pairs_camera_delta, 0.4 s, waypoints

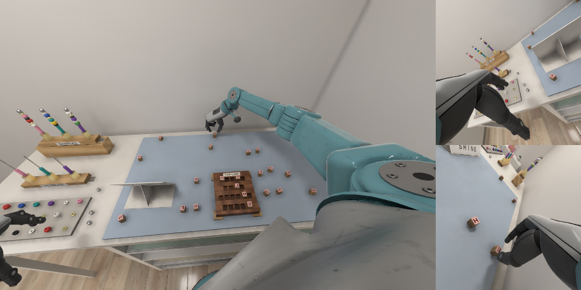R -19 -77 772, 1 60 80, -100 -5 5, 15, tips 15 26 124, 15 68 126, 7 44 74. L -421 224 328, 0 71 70, 40 65 -65, 96, tips 15 12 123, 21 -106 124, 4 -106 125. Base. Head -35 45. Camera 551, 0 -71 -71

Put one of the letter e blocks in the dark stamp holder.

R: position x=+0 y=+17 z=+19 rotation rx=+0.0 ry=+0.4 rz=-0.3 grip=+1 thumb thumb_x=+0 thumb_y=+0 thumb_z=+0 index index_x=+0 index_y=+0 index_z=+0 middle middle_x=+0 middle_y=-1 middle_z=-1 | head pan=+0.1 tilt=+0.0
